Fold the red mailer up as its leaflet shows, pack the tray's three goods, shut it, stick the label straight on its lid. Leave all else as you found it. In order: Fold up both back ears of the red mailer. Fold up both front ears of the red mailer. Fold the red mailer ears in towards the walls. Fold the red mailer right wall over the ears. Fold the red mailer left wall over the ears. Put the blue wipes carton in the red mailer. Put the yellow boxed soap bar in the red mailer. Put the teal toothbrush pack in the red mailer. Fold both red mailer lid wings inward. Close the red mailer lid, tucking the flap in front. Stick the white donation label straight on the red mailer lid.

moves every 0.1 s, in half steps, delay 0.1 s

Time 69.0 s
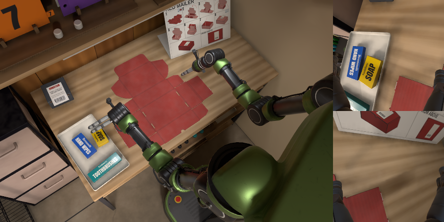C564 R568801466513582556584460538126t500397627i512602629m488602629e621738367 L448801378442582504561540568126t500603627i512398629m488398629e527738298

hold
hold
hold
hold
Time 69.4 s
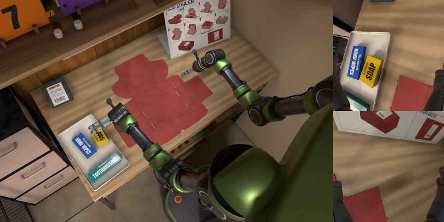C564 R569800465513581557584460538126t500397627i512602629m488602629e621738367 L449800377442582505561540568126t500603627i512398629m488398629e527738298

hold
L502496500
hold
L500498500
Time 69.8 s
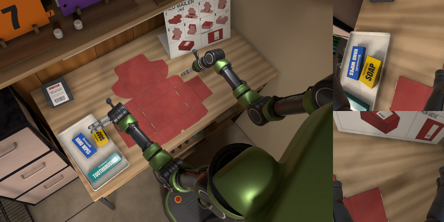C564 R569800465513581557584460538126t500397627i512602629m488602629e621738367 L449800378442582505561540568126t500603627i512398629m488398629e527738298

hold
hold
hold
hold
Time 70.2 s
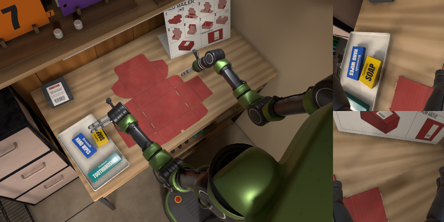C564 R569800466513581557584460538126t500397627i512602629m488602629e621738367 L448800378442582505561540568126t500603627i512398629m488398629e527738298

R501512496 L502510499
R501524496 L502524499
R500534498 L502534499
R499534498 L502536499
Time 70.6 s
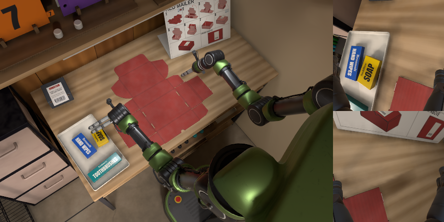C564 R569804465513581557584460538126t500397627i512602629m488602629e621738367 L449804378442582504561540568126t500603627i512398629m488398629e527738299

R493524494 L507524504
R490512491 L513512507
R486502488 L517502508
R487500487 L519500509
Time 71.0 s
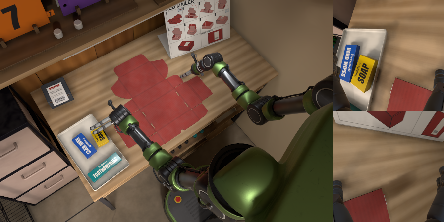C564 R567806465512581557584461538126t500399628i512602629m488602629e620738367 L450806379442582505561539569126t500601629i512398629m488398629e527738299

R488494489 L515494508
R492488492t500495496 L511488505t500505496
R493476494t500493494 L507478504t500507493
R494466492t500491492 L509466504500502500500t500509492
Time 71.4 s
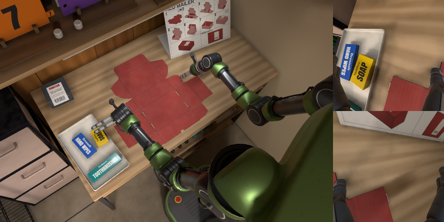C564 R566805464513581557584460538126t500403632i512602629m488602629e620738367 L451805380442581504561540568126t500597632i512398629m488398629e527738299

R491458487500498502500t500490491 L515456508t500510490
R483454484497498503500t500489490 L520454511503502497500t500512489
R476456480495496505500t500487488 L527456517503504495500t500513488
R469460476494496507500t500486487 L532460522506504493500t500514487
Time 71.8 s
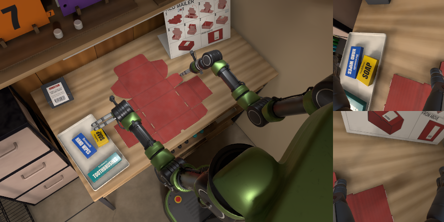C564 R564797463512581557584461538126t500404633i512602629m488602629e620738366 L453797381442581505562539568126t500596632i512398629m488398629e528738299

R461472472494496507500t500485485 L539472528504506491500t500516485
R458482471494496507500t500488487 L542482533504506493500t500513487
R456486471494496507500 L541488535506504493500
R456494469494494509500 L540496532506504493500t500503496
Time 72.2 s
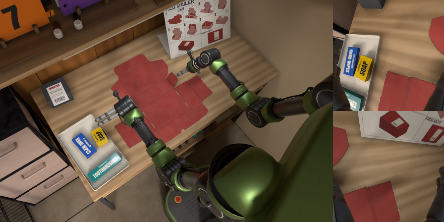C564 R557794458508584554584466542126t500393623i512602629m488602629e619738365 L459794386446584509565535567126t500610620i512398629m488398629e529738300

R460502470494494509500t500496495 L526514519t500502497
R462512470494496509500t500498497 L511532505t500500499
R461520472494496507500t500500499 L499548496t500500499
R459528474496496507500t500501499 L494552492500500500500t500501498
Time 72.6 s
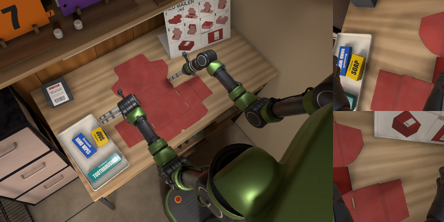C564 R550796453502586551584471545126t500391621i512602629m488602629e617738365 L462798389448585511567532567126t500608622i512398629m488398629e530738300

R461538474496496507500t500503501 L494544492t500500498
R466548477496496507500 L496532493t500500498
R472560479 L499516496500500502500
R479566483497498503500t500490490 L500502498t500505496
